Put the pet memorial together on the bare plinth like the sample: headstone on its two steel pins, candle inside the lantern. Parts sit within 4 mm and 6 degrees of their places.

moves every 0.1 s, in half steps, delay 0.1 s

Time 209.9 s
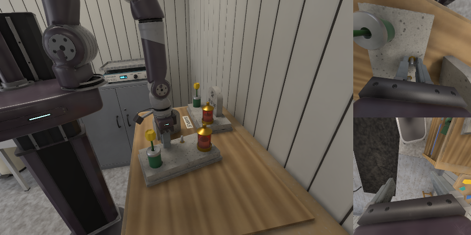C529 R408530282499600500587501549094e362428314 L485597379500600500467500594023e473470378

L494422542500492500500
L494420567500488500500
L493432583498484499500
L492442593498480499500
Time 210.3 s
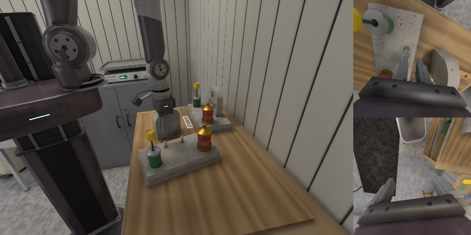C529 R408530282499600500587501549094e362428314 L485580389500600500460501592023e467453387

L491452599500480500533
L493474600501480502500
L493496592501482502500
L495508569501486502500
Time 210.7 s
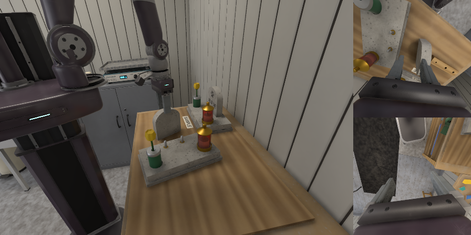C529 R408530282499600500587501549094e362428314 L484572406501600499449502586056e462448395

L496510545502490501500
L496508522
hold
L495500503
